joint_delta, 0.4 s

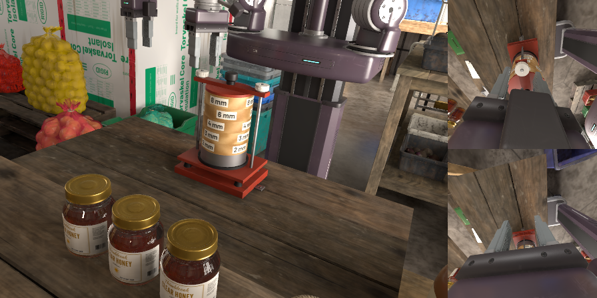R joints 39 10 21 116 0 33 -129, 304 -388 1057, 0 0 -100, -100 0 0, 50. L joints -50 24 25 83 0 48 -60, 338 -145 1054, 0 0 -100, -94 35 0, 50. Torso joints 790. Base. Camera 1095 343 1241, -80 -43 -42, -51 86 9

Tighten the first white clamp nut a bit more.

L559388499585499529885500 B500500500
